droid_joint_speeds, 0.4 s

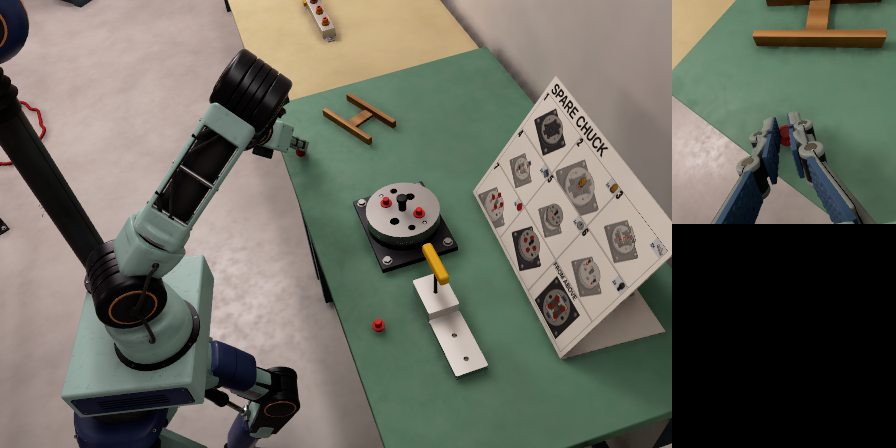R joints -21 47 56 123 58 -38 107, 276 526 37, 33 56 -76, 86 -51 -1, 12. Torso joints 329. Base. Camera 416 -611 1015, -5 66 -75, 99 -6 -12

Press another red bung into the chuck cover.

[0.12, -0.19, 0.06, 0.07, 0.15, 0.12, -0.08, 1.00, 0.000, 0.000, 0.000, 0.000]
